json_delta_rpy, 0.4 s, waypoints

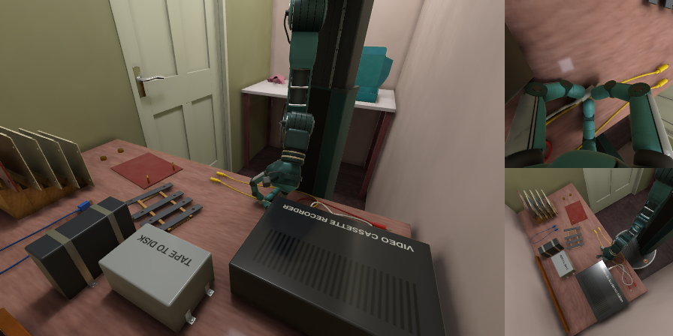R 397 127 9, 25 -40 -88, -49 -84 24, 12, tips 0 -15 136, 11 6 135, -13 8 136. Base. Camera 792 462 438, -62 -59 -52, -70 72 1

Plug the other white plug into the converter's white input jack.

{"arm": {"position": {"x": 0.7, "y": -3.1, "z": -0.1}, "grip": 0.00, "thumb": {"thumb_x": 0.0, "thumb_y": 6.0, "thumb_z": -2.8}, "index": {"index_x": -4.2, "index_y": -2.0, "index_z": -3.2}, "middle": {"middle_x": 6.9, "middle_y": -3.9, "middle_z": -4.0}}}
